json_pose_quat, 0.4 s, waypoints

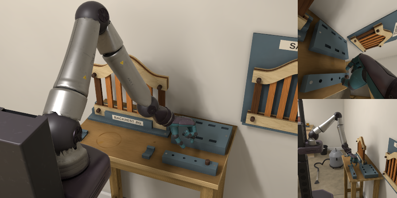R 475 -245 901, -13 -35 -93, 82 -56 10, 15, tips 15 25 124, 15 68 125, 6 43 74, -10 40 66, -21 39 60. Base. Camera -539 -475 1761, 79 29 -54, 34 -94 -2
{"arm": {"position": [0.475, -0.245, 0.901], "rotation": [0.128, 0.873, 0.449, -0.140], "gripper": 0.015, "thumb": [0.015, 0.025, 0.124], "index": [0.015, 0.068, 0.125], "middle": [0.006, 0.043, 0.074], "ring": [-0.010, 0.040, 0.066], "little": [-0.021, 0.039, 0.060]}, "base": [0.000, 0.000, 0.000]}

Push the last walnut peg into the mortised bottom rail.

{"arm": {"position": [0.460, -0.324, 0.876], "rotation": [0.143, 0.823, 0.497, -0.234], "middle": [0.006, 0.043, 0.075]}}
